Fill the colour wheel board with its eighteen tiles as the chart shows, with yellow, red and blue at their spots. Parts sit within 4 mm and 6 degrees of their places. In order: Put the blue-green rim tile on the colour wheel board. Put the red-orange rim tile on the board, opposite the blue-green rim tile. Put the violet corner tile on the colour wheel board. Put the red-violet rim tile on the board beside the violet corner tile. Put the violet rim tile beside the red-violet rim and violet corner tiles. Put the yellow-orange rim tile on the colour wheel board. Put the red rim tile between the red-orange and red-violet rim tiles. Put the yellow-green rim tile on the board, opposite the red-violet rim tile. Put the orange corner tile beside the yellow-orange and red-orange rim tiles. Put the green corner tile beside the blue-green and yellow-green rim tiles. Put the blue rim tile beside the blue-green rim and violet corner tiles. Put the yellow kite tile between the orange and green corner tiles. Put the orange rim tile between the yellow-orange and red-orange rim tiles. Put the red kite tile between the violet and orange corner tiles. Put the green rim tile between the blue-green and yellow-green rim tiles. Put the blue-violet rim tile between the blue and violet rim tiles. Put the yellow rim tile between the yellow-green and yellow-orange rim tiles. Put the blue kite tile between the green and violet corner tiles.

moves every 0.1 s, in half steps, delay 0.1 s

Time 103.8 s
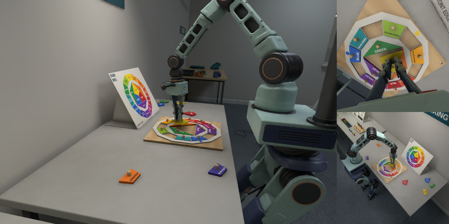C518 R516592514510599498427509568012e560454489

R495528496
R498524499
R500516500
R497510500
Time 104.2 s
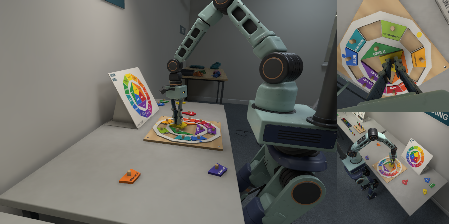C518 R516596513510600497427509568012e557457491

R494506501
R493504502500500503500
R496504502502500507500
R499506502503500513500
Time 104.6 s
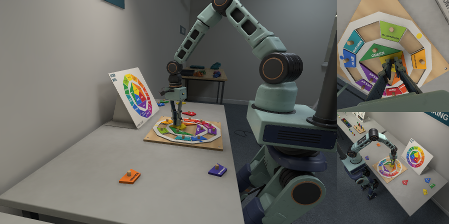C518 R515598513508600498427508568012e556458492

R500508500503500513500
R500506500501500511520
R500502500
hold
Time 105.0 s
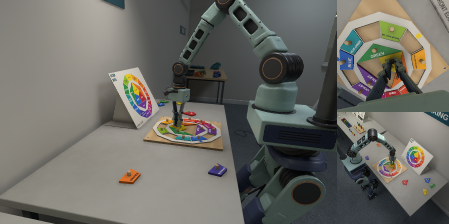C518 R516599513500600499427500568014e560456492

R500498500
hold
hold
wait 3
R500480497
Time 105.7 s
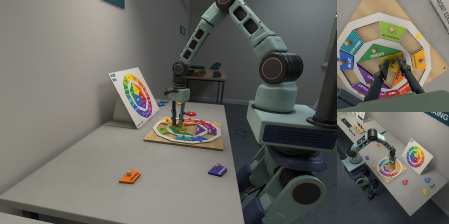C518 R515599513500600499427500568032e560456492

R499462494502502501500
R491458480502510501500
R483466461500520500500
R470476435498526499500
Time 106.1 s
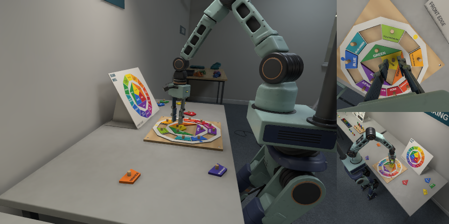C518 R515594512499600500428499569032e562452488

R463486416498530499500
R454494398500534500500
R450498390500534500500
R451500386500532500500
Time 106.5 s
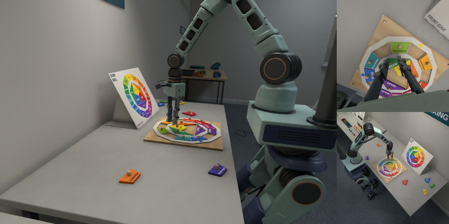C518 R508589497499600500444500583032e556448477

R450500387500532500500
R448500383497534500500
R448500386497534500500
R450500387499532502500
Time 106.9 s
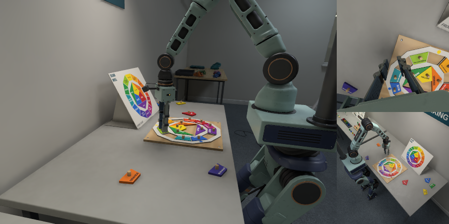C518 R496589469500600500469500595032e547447462

R451500386500532500500
R450500387500534500500
R448502386499534502500
R449510384499532502500
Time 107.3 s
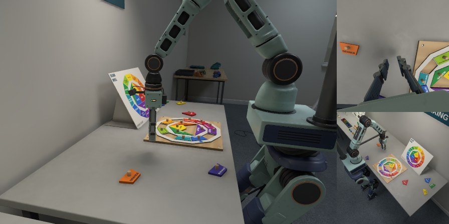C518 R486589448500600501490499600032e539450447

R451516389499532502500
R453518395499534502500
R457518404499532502500
R465516423499528502500
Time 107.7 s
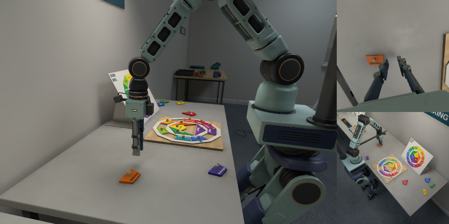C518 R474592420500600500519500598032e532456431

R472514439499524502500
R483510461499516502500
R489506476499508502500
hold
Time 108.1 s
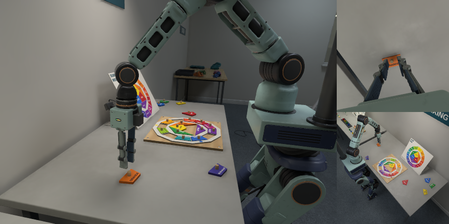C518 R468595407500600500535500594032e528462422

R498500499
R500500500500500500500
R500500500
hold
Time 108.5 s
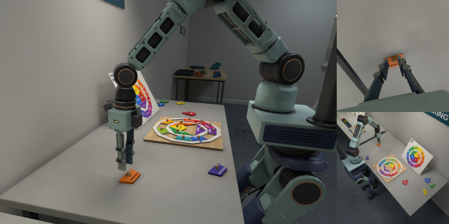C518 R467596405500600500537500593032e527463421

hold
hold
R508516499
R515532497
R514536496500498500500
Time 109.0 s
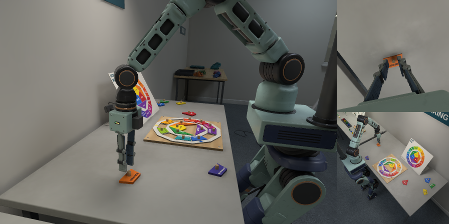C518 R469598405500600500537500593032e527463421

R508530499500498500468
R504518501
hold
hold
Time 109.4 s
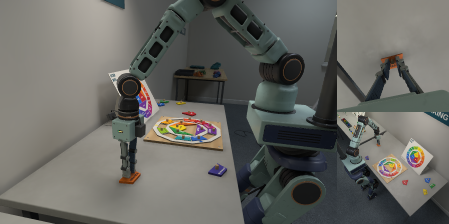C518 R470603405500600500537500593022e525466420

hold
hold
R500494500
R500466500
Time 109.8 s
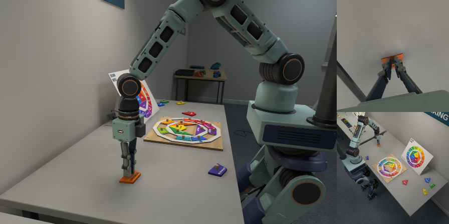C518 R470603405500600500537500593011e525466420

R502436504500502500500
R508426522498506499500
R514438543498512499500
R523458567497516497500
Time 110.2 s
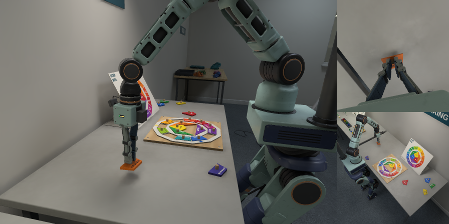C518 R471592407499600500538500592011e531459422

R530474586497520497500
R537488604497520497500
R539498614498520496500
R539502617498520496500
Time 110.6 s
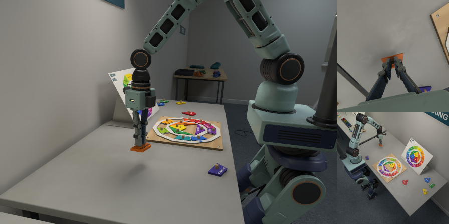C518 R477585425500600498551502586011e537451432

R540500620498520499500
R541500621498520499500
R541500618498520499500
R541500621498522499500
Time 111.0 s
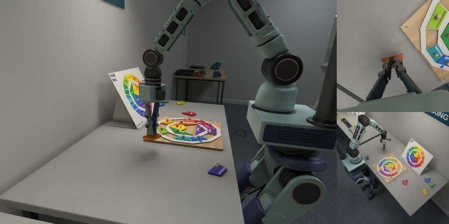C518 R486585451501600495563503577011e541448445

R541500621498522499500
R542500619498520499500
R541500618498520499500
R542500619498520499500
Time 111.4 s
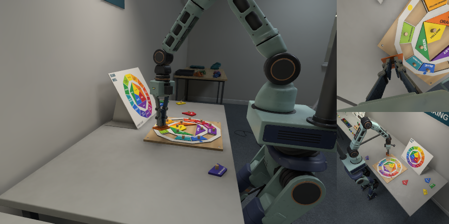C518 R496586480500600493576504565011e545447458

R541500618497520500500e518512566
R541502621497520500500
R541502621497520500500
R541508618498522499500
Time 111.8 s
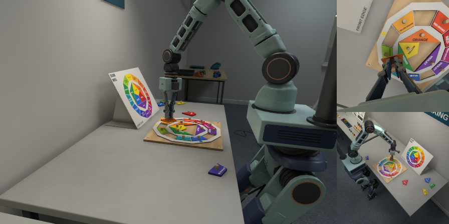C518 R505586506499600490585506552011e549450472

R539514617500522500500
R538518608499520502500
R536518599499520502500
R530514584499518502500
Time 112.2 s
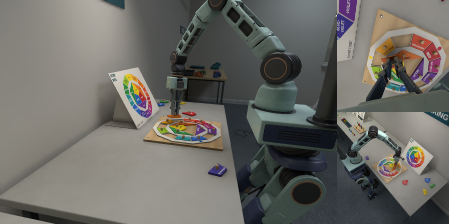C518 R514589530498599488592507538011e551456485

R522512564500514500500
R514510543500510500500
R507508523
R502502510
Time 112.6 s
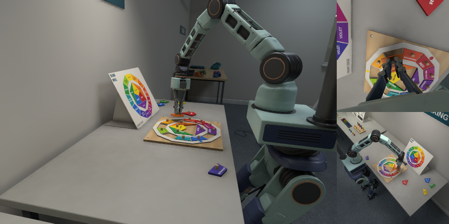C518 R518591542496599487595507529011e553463494

hold
hold
hold
R496518502
R493536505
